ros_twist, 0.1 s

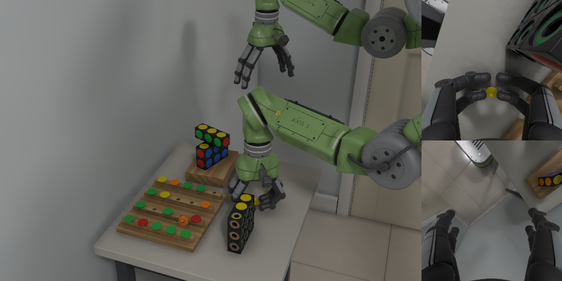R 460 -260 966, 0 0 -100, 65 76 0, 126, tips 18 -74 147, 18 74 147, -18 74 147, -18 -74 147. L 386 64 784, -2 3 -100, 89 47 0, 6, tips 18 13 129, 18 -9 128, -18 -16 131, -18 16 131. Base. Camera 156 949 1518, 31 -80 -52, -94 -35 -2

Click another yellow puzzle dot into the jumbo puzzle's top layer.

right_twist: {linear: {x: 0.000, y: 0.000, z: 0.000}, angular: {x: 0.00, y: 0.00, z: 0.00}}
right_gripper: {position: 0.126}
right_thumb: {thumb_x: 0.000, thumb_y: 0.000, thumb_z: 0.000}
right_index: {index_x: 0.000, index_y: 0.000, index_z: 0.000}
right_middle: {middle_x: 0.000, middle_y: 0.000, middle_z: 0.000}
right_ring: {ring_x: 0.000, ring_y: 0.000, ring_z: 0.000}
left_twist: {linear: {x: 0.002, y: 0.002, z: 0.077}, angular: {x: 0.00, y: 0.00, z: 0.00}}
left_gripper: {position: 0.006}
left_thumb: {thumb_x: 0.000, thumb_y: 0.000, thumb_z: 0.000}
left_index: {index_x: 0.000, index_y: 0.000, index_z: 0.000}
left_middle: {middle_x: 0.000, middle_y: 0.000, middle_z: 0.000}
left_ring: {ring_x: 0.000, ring_y: 0.000, ring_z: 0.000}
cmd_vel: {linear: {x: 0.000, y: 0.000}, angular: {z: 0.00}}
